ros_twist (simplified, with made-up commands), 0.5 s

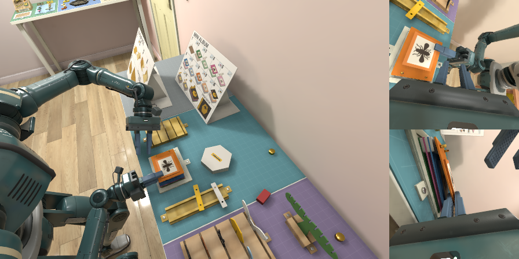R 426 -25 46, 100 0 0, 0 12 99, 5. L 402 46 122, -34 -70 -63, -89 2 46, 26. Base. Camera 434 -433 711, 22 62 -75, 91 -40 -7

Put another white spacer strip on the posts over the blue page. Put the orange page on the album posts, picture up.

right_twist: {linear: {x: -0.001, y: 0.000, z: 0.009}, angular: {x: 0.00, y: 0.00, z: 0.00}}
right_gripper: {position: 0.005}
left_twist: {linear: {x: 0.000, y: 0.000, z: 0.000}, angular: {x: 0.00, y: 0.00, z: 0.00}}
left_gripper: {position: 0.026}
cmd_vel: {linear: {x: 0.000, y: 0.000}, angular: {z: 0.000}}
